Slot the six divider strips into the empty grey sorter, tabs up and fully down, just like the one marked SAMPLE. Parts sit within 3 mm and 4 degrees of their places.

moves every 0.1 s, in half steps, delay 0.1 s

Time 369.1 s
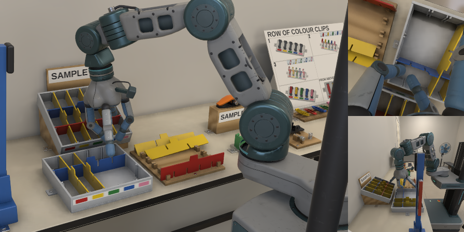C523 R467636533518598499402518496009t500486657i623500639m500514658r376500638e520551510

R555502580496556480500
R555502580495556482500
R556502579492556483500
R558508580491556485500
R554516578489554486500
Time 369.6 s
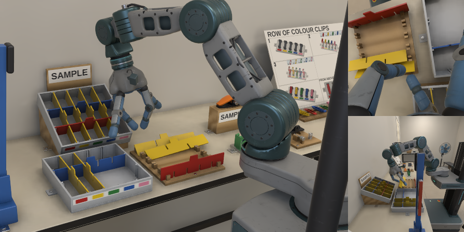C523 R482636554529594482417534545009t500486657i624500638m500514658r376500638e519557524

R548524568490550489500
R542528557491542491500
R532528541494528495500
R521524527495518496500
R509514513499510497500
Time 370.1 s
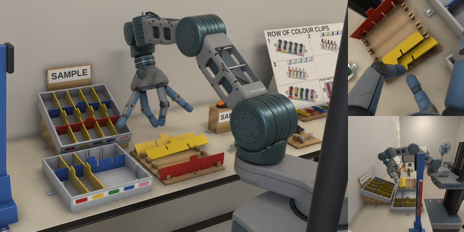C523 R494641570525589462445546570009t500486657i624500638m500514658r376500638e518570537

hold
hold
hold
R502512496
R506524492
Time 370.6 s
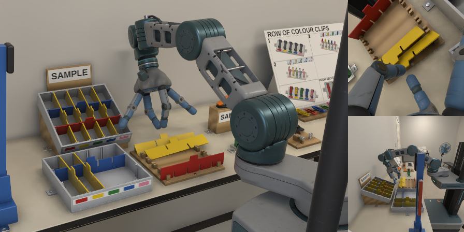C523 R495643572525588460448547572009t500486657i624500638m500514658r376500638e518572539

R508526488
R509522484
R509518484
R507512485
R504504491495500496500
